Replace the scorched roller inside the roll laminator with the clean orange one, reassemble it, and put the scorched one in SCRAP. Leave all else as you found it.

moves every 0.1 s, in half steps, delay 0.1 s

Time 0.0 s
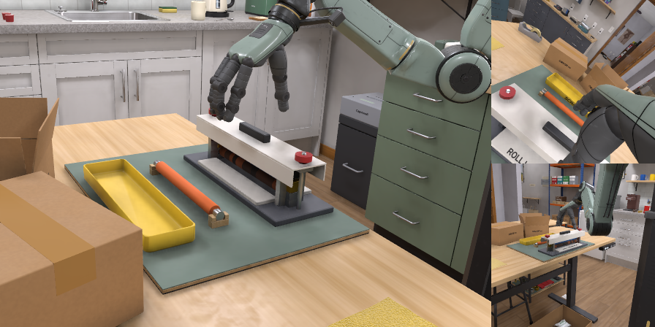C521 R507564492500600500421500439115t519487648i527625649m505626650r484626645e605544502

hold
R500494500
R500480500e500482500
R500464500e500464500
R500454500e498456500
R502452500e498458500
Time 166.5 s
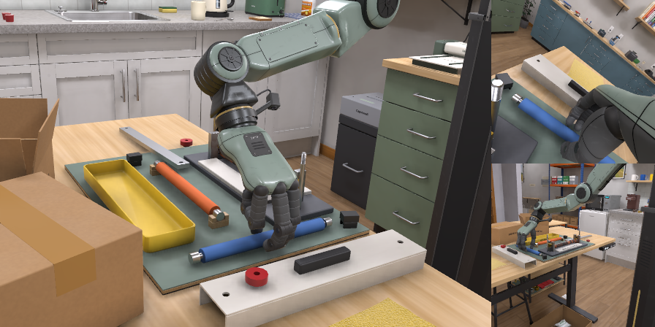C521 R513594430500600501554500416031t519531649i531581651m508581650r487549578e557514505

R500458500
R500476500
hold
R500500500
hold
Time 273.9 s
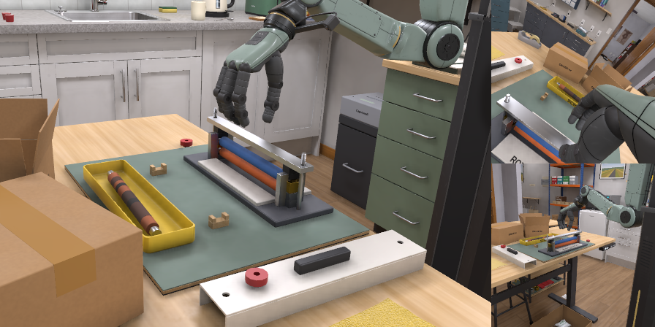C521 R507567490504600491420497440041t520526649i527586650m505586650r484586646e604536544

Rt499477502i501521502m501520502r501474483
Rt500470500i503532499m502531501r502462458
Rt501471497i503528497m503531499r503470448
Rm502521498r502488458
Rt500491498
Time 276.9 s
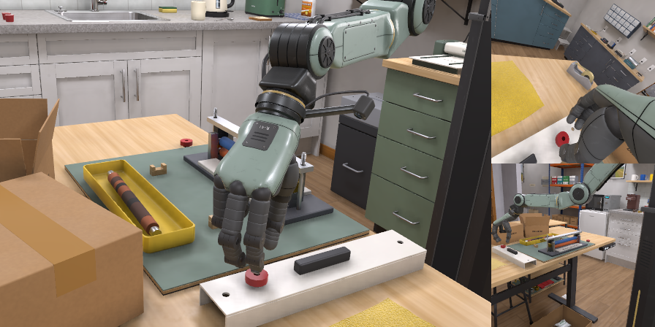C521 R509583395500600500452500412038t520527649i531585650m508585650r487549580e569513493

R498514500
R496528497
R496530497
R498526500t500503500i500498500m500498500
R500522502t500506500i500495500m500495500
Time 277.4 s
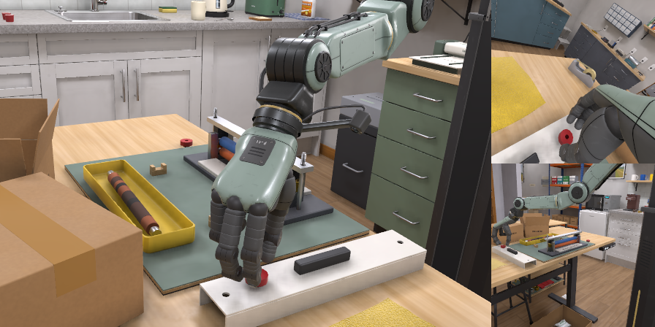C521 R508589395500600500452500412037t520528649i531584650m508584650r487549580e568512491

R500518500t500506500i500495500m500495500
R500510500t500505500i500495500m500495500
R500504500t500505500i500495500m500495500
Rt500505500i500495500m500495500
Rt500502500i500497500m500495500
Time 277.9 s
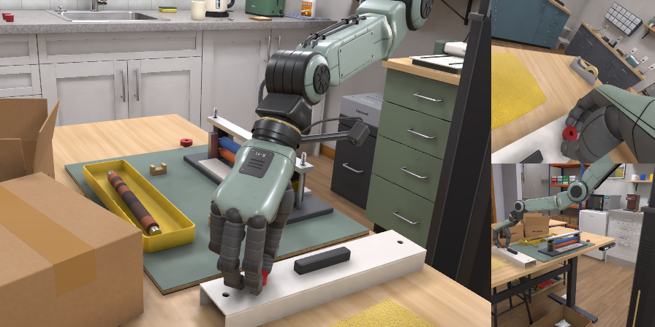C521 R508592395500600500452500412023t520535649i531577650m508576650r487549580e567511490

Rt500500499i500500499m500494500
Rt500507498i499496499m500498499r500500499
Rt501515496i499493498m500496497r500500497
Rt501518496i499492498m500496497r500500496
R500498500t501518495i499492498m500494497
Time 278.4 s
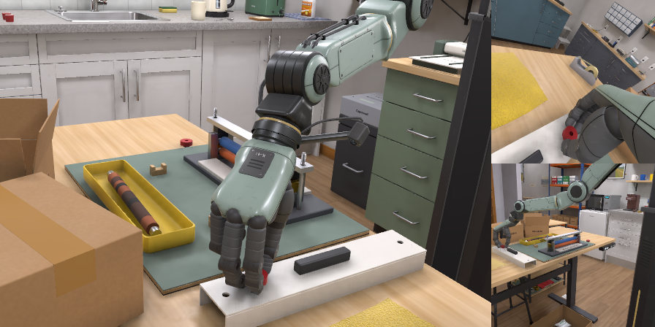C521 R508592395500600500452500412020t520537649i531576650m508575650r487549577e567511491

R500486500m500493497r500500497
R499474504i498491497r500500497
R500476522500498500500m500492497r500500497
R499486547500494500500t502517495i498490497r500500497
R496498571500490500500t502518495r500501497
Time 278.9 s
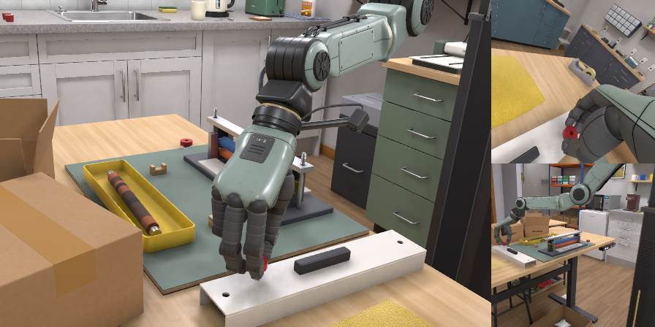C521 R508587400499600500454500411020t520537649i531576650m508575650r487549573e570516496

R495506587500486500500t502519494i499489497m499491496r500501497
R495514595500482498500r500501497
R495520595500482498500
R497526587500484498500r500501498
R498528573502488500500
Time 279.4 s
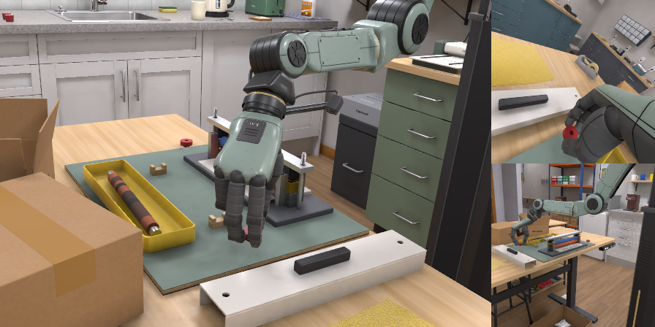C521 R507591424500600499468499405019t520537648i532576650m507575649r487550568e574526514

R497528544502494500500
R498528520
R499524506
R500516500t501514496i498492498m500494498r500501500
Rt500505499i499497499m500498499
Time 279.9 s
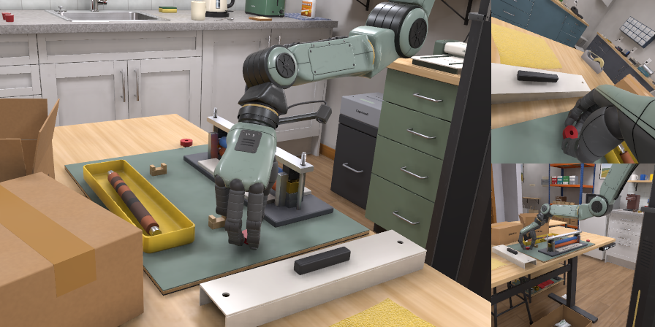C521 R507598431500600500470500404019t520537648i531576650m507575649r487551568e575527517

R500500500t500499500i500501500m500501500r500499500
Rr500499500
Ri500501500m500501500
Rt500499500
Rt500497500i500503500m500503500
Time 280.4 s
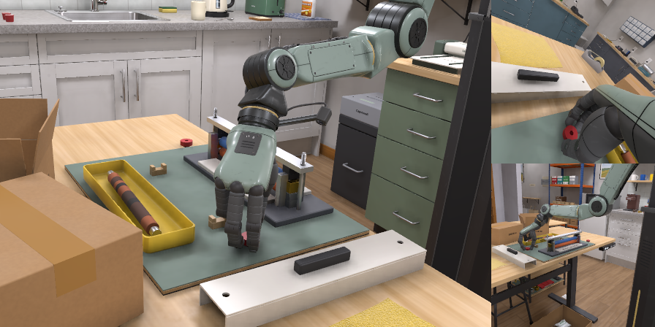C521 R507598431500600500470500404023t520535649i532578650m507577650r487550568e575527517

Rt500493500i500507500m500507500r500499503
Rt500490500i500509500m501510500r500499506
Rt500490500i499505500m501506500r500498508
Rt500496500r500499507
Rt500501500r500499506
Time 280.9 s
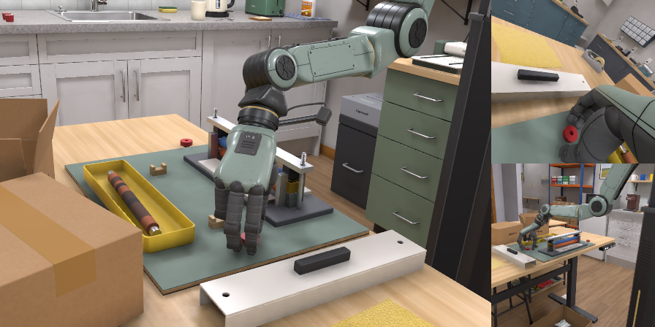C521 R507598431500600500470500404042t519524649i531586650m508586650r487548576e575527517

hold
R500498500r500500502
R500482500
R502464498500498500500
R515458487500488500500
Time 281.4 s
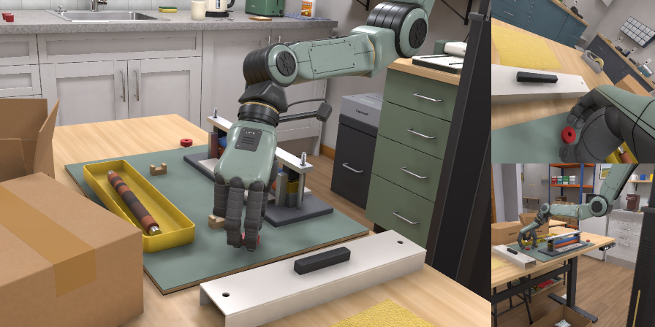C521 R507594430499600500471500404040t520526649i531586650m508586650r487548579e575527517

R529462475500476500500
R540466461500460498500
R548470453500446498500t500502500i500498500m500498500
R551474451500438500500t500505500i500495500m500495500
R550478453500438500500t500505499i500497499m500498499
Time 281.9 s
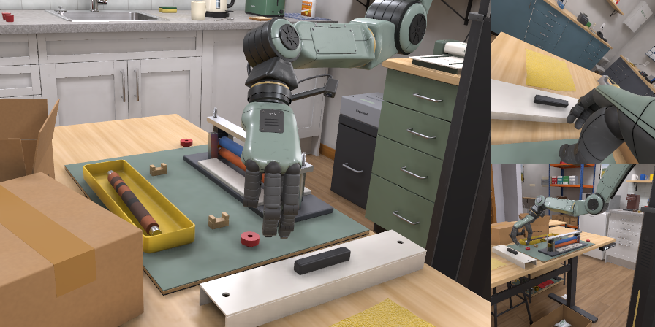C521 R518585420499600500512500401036t520528649i531584650m508584650r487548580e571523510

R553480451500440498500t500501500i500499500m500499500
R555486450500444498500t499500500i500499500
R547496458500458498500t500507499i500496500m500496500r500500499
R532506472500476498500t500500501i500499500m500499500r500500501
R515506487t500502500i500499500m500499500r500501500
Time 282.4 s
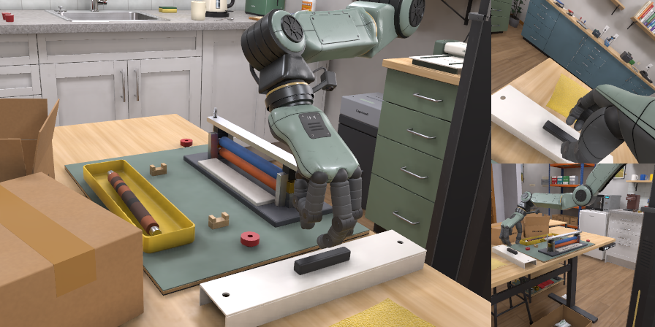C521 R531583408499600501554501416028t519533649i531580650m508581649r487548580e566514496

R505502497t500497500i500501500r500500501
Rt500499500
hold
R500502500
R500514500
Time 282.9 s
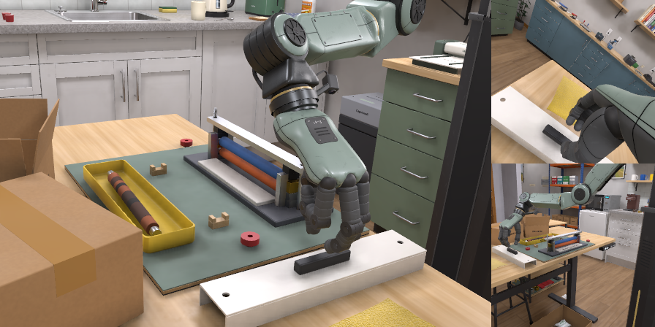C521 R532584408500600500553500415030t519531649i531581650m508581650r487548580e566514496

R500526500500502500500
R500528500
R502524500500502500500t500502500i500499500m500499500
R500522500t500505500i500496500m500496500
R500518500t500505500m500496500
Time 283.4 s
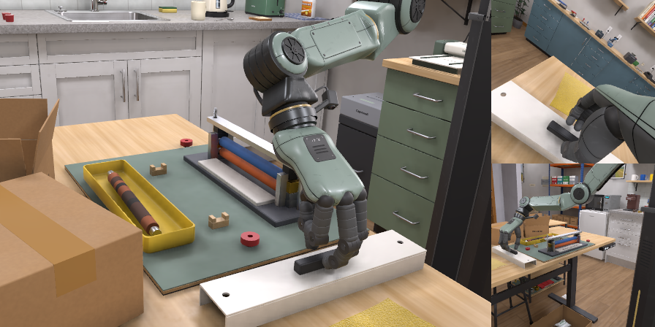C521 R532590408500600501552500415027t519533649i531579650m508580650r487548580e565513495

R500510500t500505500i500496500m500496500
Rt500504500i500496500m500496500
Rt500504500i500496500m500496500
Rt500504500i500495500m500495500
Rt500505500i500495500m500495500
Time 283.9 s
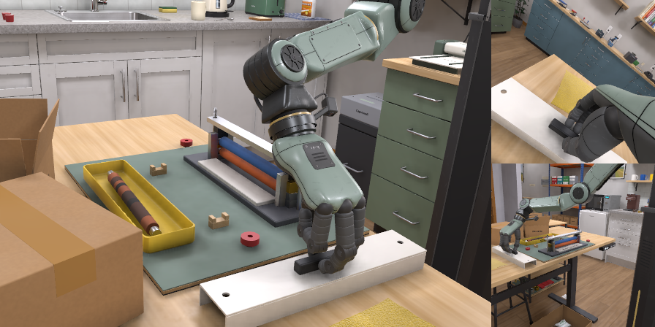C521 R532591408500600500552500415014t519540649i531573650m508573650r487548580e565513495

Rt500499500i500498500m500500501
Rt501509497i499497498m500497498r500500498
Rt502519493i498492497m499492496r500500496
R500498500t503526490i498489496m499489494
R500480500r500500496
R499460504498502500500i499488496m499489495r500500497
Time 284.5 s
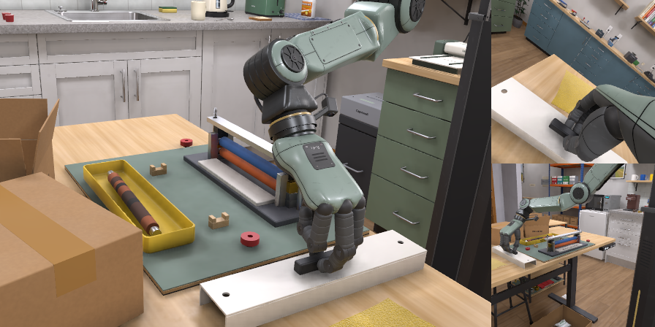C521 R532590408500600500552500415010t520542648i530572650m508572649r487548576e565513495

R495444515498506500500r500500497
R493436527500510500500t502523492i498488496r500500497
R488436538500516500500
R484442550502524500500r500501497
R483448556502530498500
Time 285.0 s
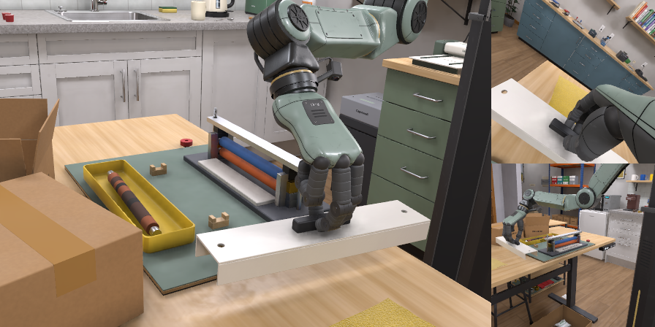C521 R530575415499600499543500410010t519542648i530572650m507572649r487548572e571521506

R481452564500538498500r500501497
R478456571500546500500
R476458579502552500500r500501498
R475460583502556498500
R473464584502560498500r499502499
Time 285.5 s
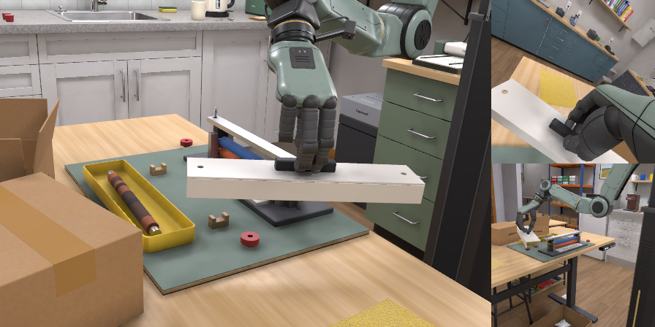C521 R524562434500600500502500400010t519542648i530572650m507572649r487550568e581530522

R473468586502562500500
R472472588502562500500
R472474590502562500500
R471478594502560500500
R468482598502558500500
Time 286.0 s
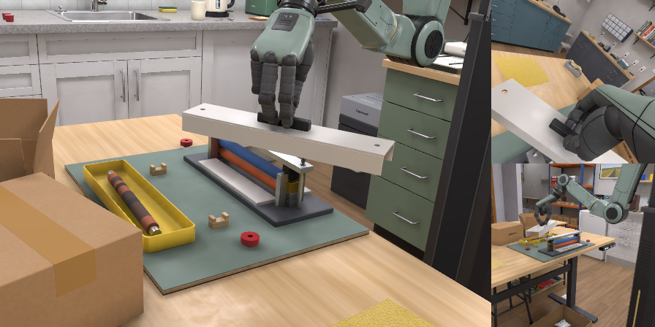C521 R516554462501600499441500419010t519542648i530572650m507572649r486552567e592534534

R468486600502552500500
R467492602502542500500
R469502594502530500500
R475518575502518500500
R484536552504510501500
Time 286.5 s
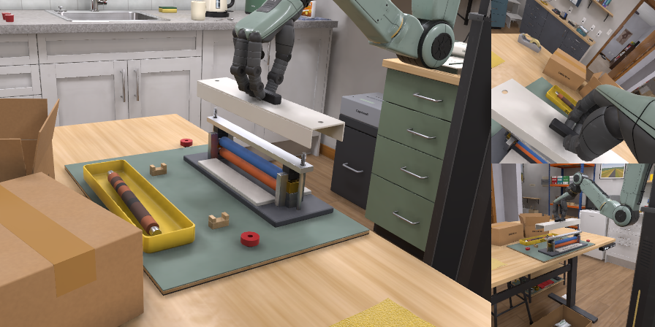C521 R509552485500600499417500444010t519542648i530572650m507572649r486552567e599535541

R491552523
R497554505502500500500
R500546500
R500530500
hold
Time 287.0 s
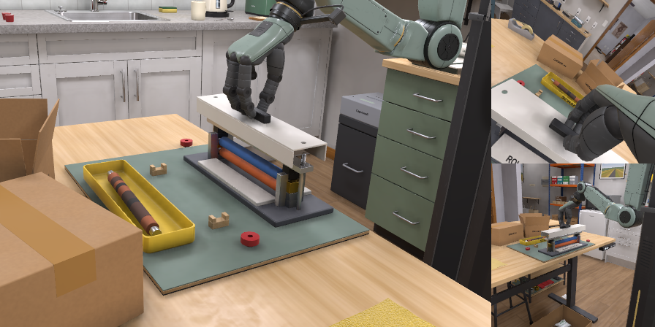C521 R507565490501600500416501446010t519542648i530572650m507572649r486552567e604536543

hold
hold
hold
R502502500498498502500
R504504503493498503500
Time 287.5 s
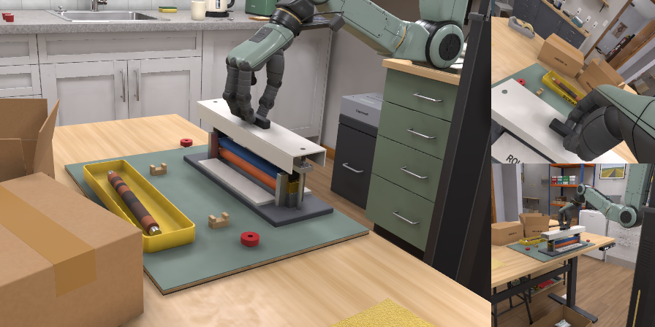C521 R507566490500600500416500445010t519542648i530572650m507572649r486552567e605536544

hold
hold
hold
R500500500
hold
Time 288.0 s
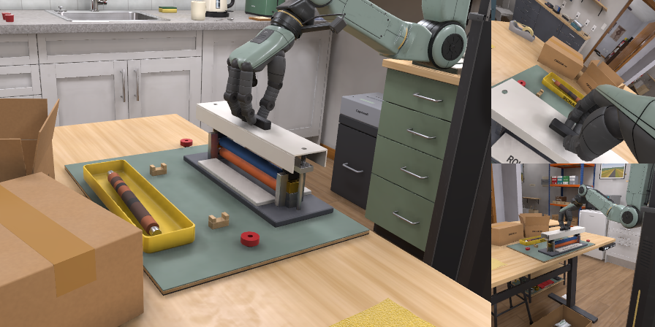C521 R507566490499600497416498445010t519542648i530572650m507572649r486552567e606536544

R502502500
R502506500
R500508500
R500508500
R500506500
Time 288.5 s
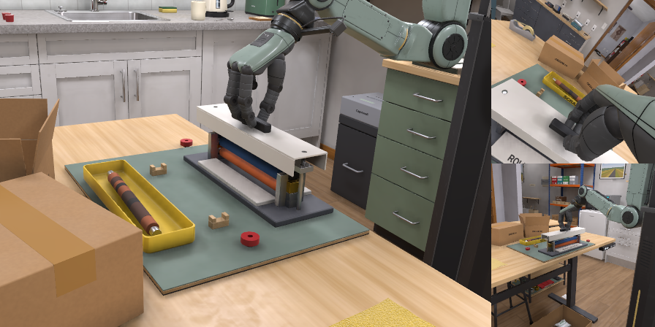C521 R507568490499600497416498445010t519542648i530572650m507572649r486552567e607536545

R500508500
R500508500t501522492i498487495
R500508500
R500508500
R500508500
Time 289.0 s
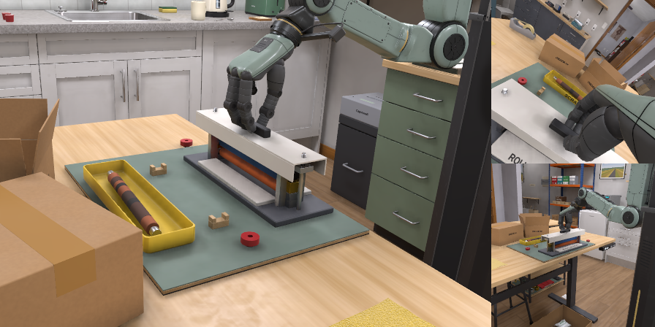C521 R507571490499600497416498445010t519542648i530571650m507572649r486552567e607536545

R500506500
R500506500
R500508500
R500508500
R500504500
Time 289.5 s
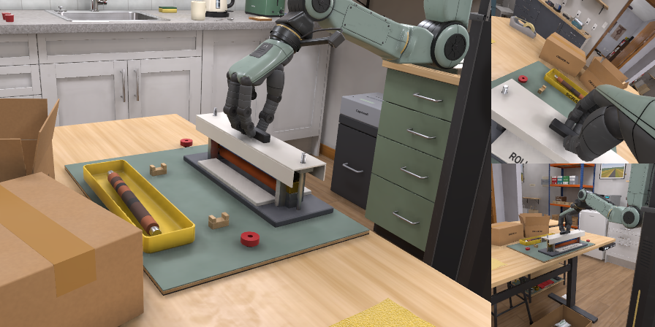C521 R507573490499600497416498445010t519542648i530571650m507572649r486552567e608536545

hold
hold
R500500500
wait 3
R500498500
hold
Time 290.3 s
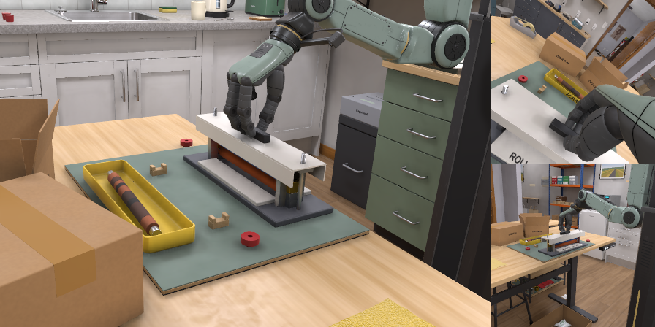C521 R507573490499600497416498445010t519542648i530571650m507572649r486552567e608536545

hold
hold
R500502500t501516495i499491497m500492497
R500504500t500505499i500497499m500498499
Rt500499500i500501500m500501500
hold
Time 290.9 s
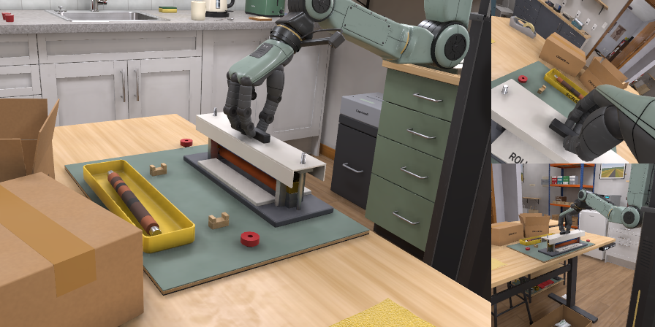C521 R507573490499600497416498445012t519541649i530572650m508573650r486552567e608536545

Ri500501500m500501500
Rt500499500i500501500m500501500
Rt500497500i500503500m500504500
R500500500i500502500m500502500r500499501
R500482500t500494500i500504500m500504500r500499503
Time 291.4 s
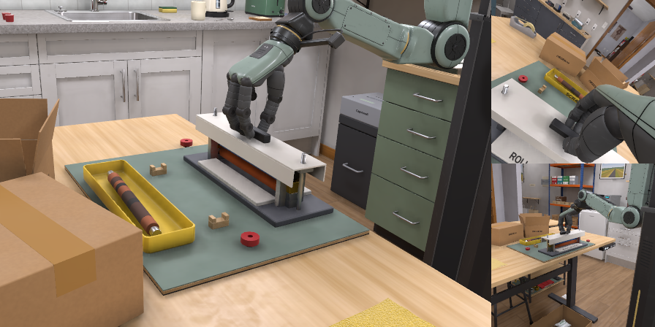C521 R507573490499600497416498445018t519538648i530575650m508576650r486551567e608536545

R499464494500498500500t501489500i500507500m500507500r501498507
R500462471500494500500t501490500i500509500m500509500r501497508
R500468447500488500500t501494500i500506500m500506500r500498507
R500482420500480500500t500498500r500499505
R499498402502474500500
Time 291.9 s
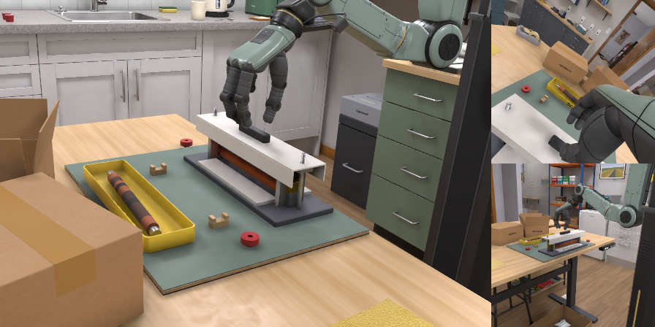C521 R507565476499600498424498435038t520527648i530584650m508585650r487548578e601536541

R498510396502468500500r500500502
R498518396500464500500
R500526400500462500500
R499532402500462500500
R499540404498464500500
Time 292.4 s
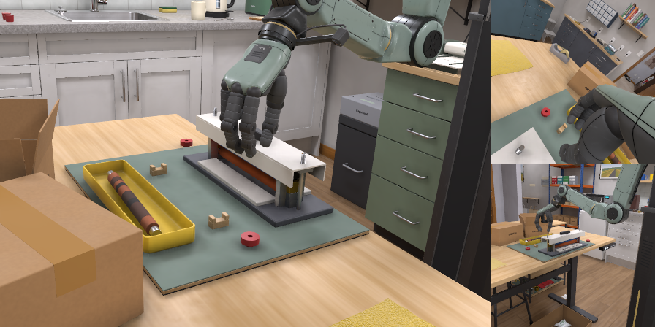C521 R507570451500600500447500415038t519527648i530584650m508585650r486548579e586533529

R500550408498466500500
R500560420500470500500
R498566436500478500500
R500558461498486502500
R501542484498492502500
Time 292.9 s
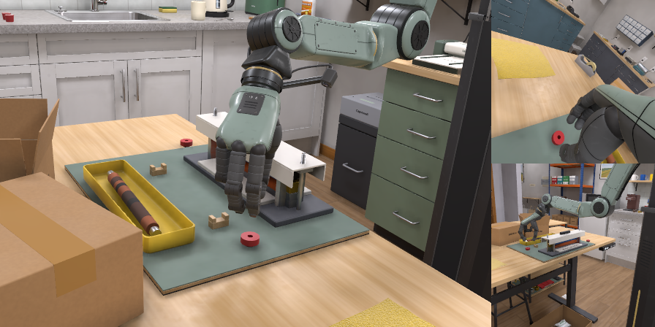C521 R507586431500600501470501405038t519527648i530584650m508585650r486548579e576527518

R500522498
R500508502
hold
hold
R498514500
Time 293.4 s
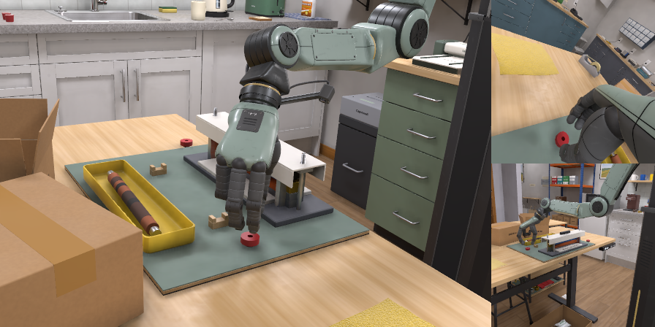C521 R507589431500600500471500404038t519527648i530584650m508585650r486548579e576527518

R498528498
R498530500
R498526500t500501500i500499500m501499500
R500522500t500505500i500496500m501496500
R502518500m500496500
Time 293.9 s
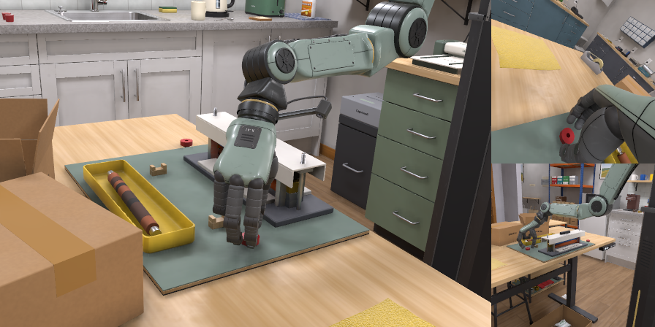C521 R507596430500600500471500404035t520529649i530583650m508583650r486548579e575527517

R500510500t500504500i500496500m500496500
Rt500504500i500496500m500496500
Ri500496500m500496500
R500500500t500504500i500496500m500496500
Rt500499500i501500500m500496500
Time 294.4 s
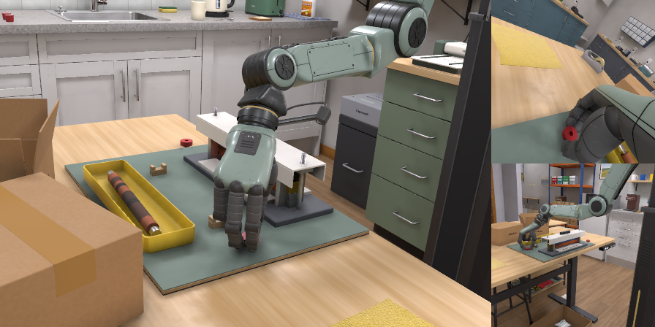C521 R507598430500600500471500404024t520534649i530577650m508577650r486548579e575527517

Ri500501500m500495500
Rt500503500i500498500m500499500
Rt501512498i499494499m500498499r500501498
R500498500t501511498i499495499r500500496
R500482500500498500500m500497498
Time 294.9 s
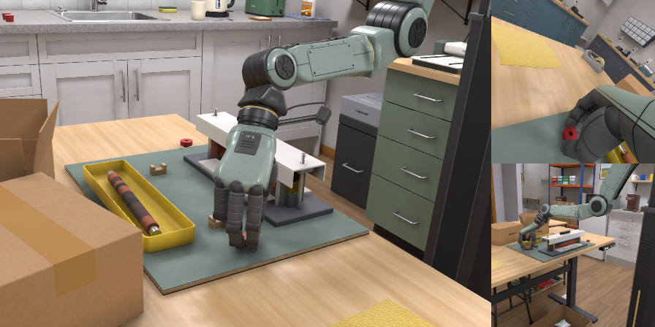C521 R507598430500600500471500404021t520535649i531576650m508576650r486549577e575527517

R504462503500494500500t501511497i499494498m499495498r500500497
R511442516500482500500t501512497i499493498r500500497
R522430531500468500500t501513496m500494498r500500497
R531428541500454498500t501515495i499492497m500493497r500501497
R534434545500444498500t501517495i499491497r500501497
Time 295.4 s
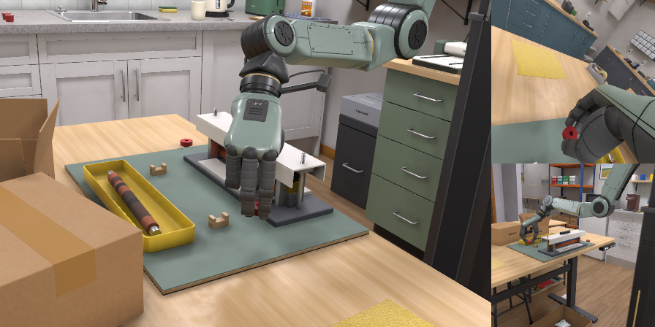C521 R512580437499600500499500400020t520537648i531576650m508575649r486549572e576528520

R534442545500440498500i499490497m500492497r500501497
R535446548502440498500r500501497
R538446553502440498500
R542448555500442498500
R542456555503452496500r500502499
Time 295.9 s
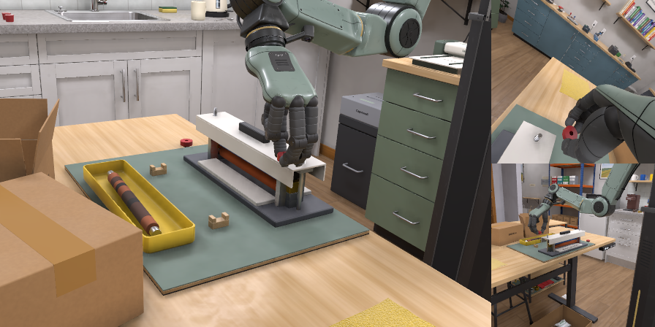C521 R522566450498600499548500412020t520536648i531576650m508575649r486550569e573528522

R538466553503466496500
R526486536502480498500
R513504517502490498500
R505508507
R502504502
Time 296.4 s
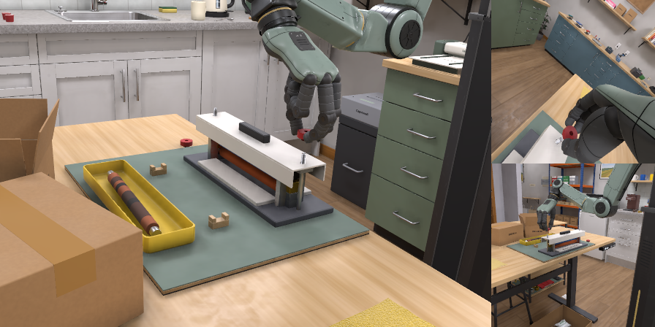C521 R528563458499600500563500422020t520536648i531576650m508575649r486552568e575528524

hold
hold
R500500500
R500504500
R498508502
R498510502
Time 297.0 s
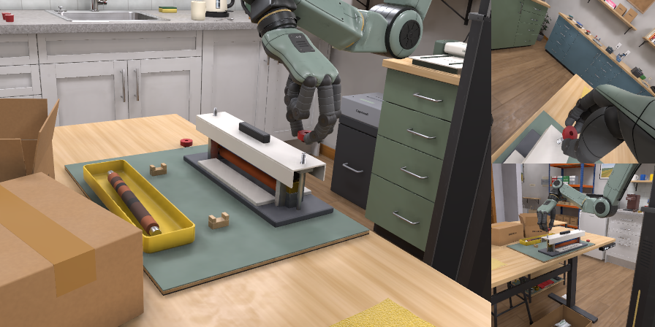C521 R528564458499600500563500422020t520536648i531576650m509575649r486552568e574528524

R500510502
R500512500
R500510500
R500510500
R500510500
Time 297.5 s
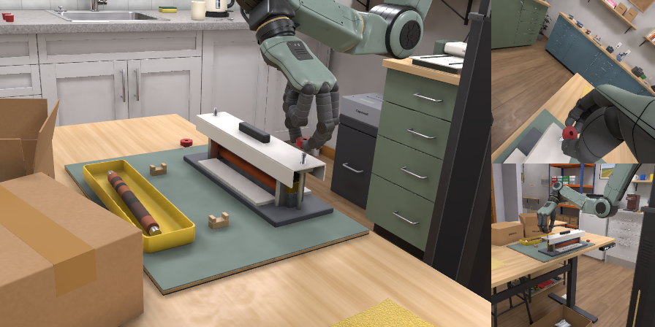C521 R528567458500600500563500422020t520536648i531576650m508575649r486552568e575529524

R500510500
R500508500
R500508500
R500510500
R500510500
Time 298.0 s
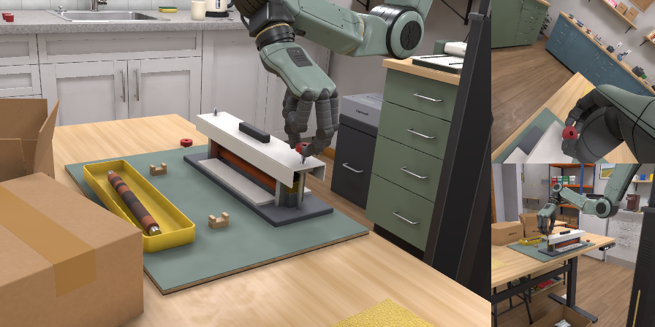C521 R528569458500600500563500422020t520536648i531576650m509575649r486552568e575529525

R500510500
R500508500
R500508500
hold
hold
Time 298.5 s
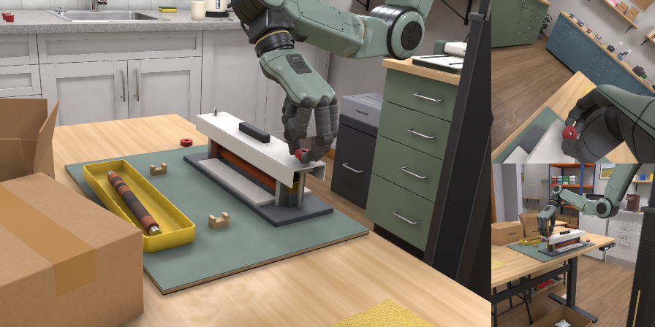C521 R528572458500600500563500422020t520537648i531576650m508575649r486552568e576529525

hold
R500502502500536500500t501513496i499493498m499494497
R500502502500572500500t500504499i500498499m500498499
R502500502500584500500t500501500i500499500m500499500
R500500500500584500500t500501500m500499500
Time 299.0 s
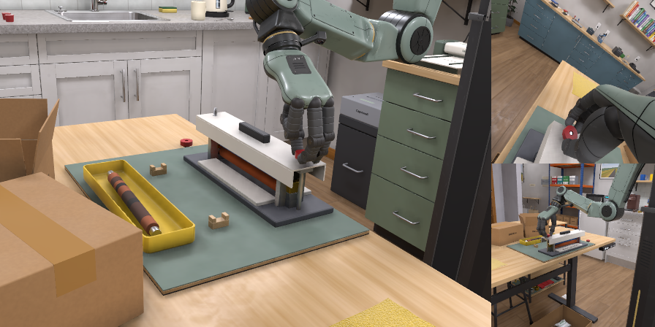C521 R528572458500600501525500403021t519536648i532577650m508576649r486552568e586533532

R500502500500580500500t501503500i499499500r500496511
R500502500498574502500t502509498i498496499m500496499r500497509
R500500500498570502500t502512497i498495498m500495498r500499503
R500500500500566502500t502510498i499496499m500497499r500500497
R500500500500562502500i499495499r500500497
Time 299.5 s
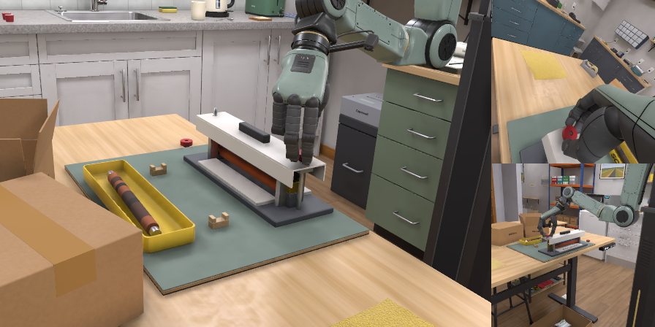C521 R528572459501600500456500410021t519536648i531577650m508575649r486549574e601536540

R500500500500560502500r500501497
R500500500500558500500t501509498r500501497
R500500500500558500500t501507498i500496499r500501497
R498500500500558502500t501505499i500497499m500498499r500501498
R498500500500558502500t501504499i500498499m500499499r500501500
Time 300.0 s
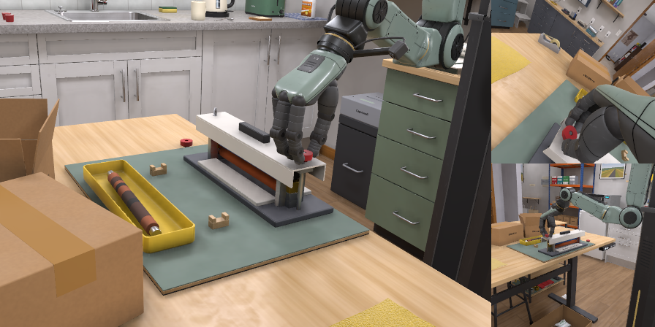C521 R528572459500600500415500448021t519535649i531577650m508575649r486550570e605536543

R498500500500560500500t501504499r500500502
R498500498500564498500t501505499r500499503
R498500498502566498500t502508498i499497500m499499500
R498502498502572500500t503513497i499496499m499497499r500500499
R498500498500578500500r500501497
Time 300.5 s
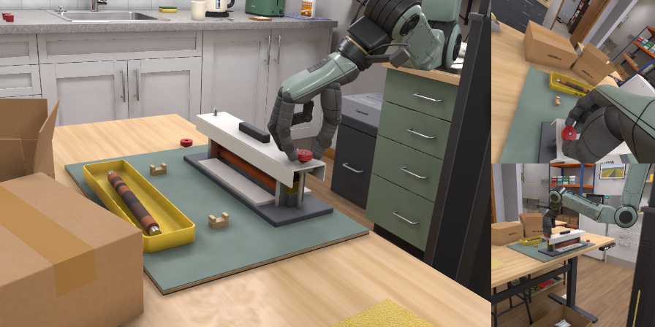C521 R528572459500600499400500508021t518535649i531576650m508574649r486550572e600535534

R498500498500580498500t503511497
R496500497502582498500t503509498i500497500m500498500r500501498
R496502497502558498500t501504499i500499500m500499500r500499500
R498502498t501500500i500501500m500501500r500499502
R498502498500480498500t501500500
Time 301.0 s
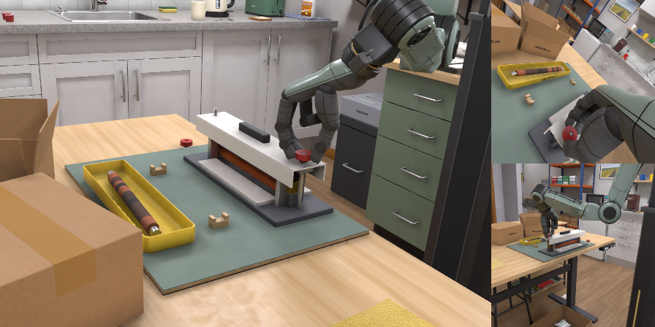C521 R528572458499600500420499560022t517534648i531576650m507574649r486550570e594532519

R498504500500442498500t501499500i500501500m500501500r500500501
R500502500500424498500t501499500i500501500m500501500
R502500500500420500500t500498500i500502500m500502500
R502500500500422500500t501495500i500506500m500507500r500500501
R500500502498426500500t501495500i500506500m500509500r500499505
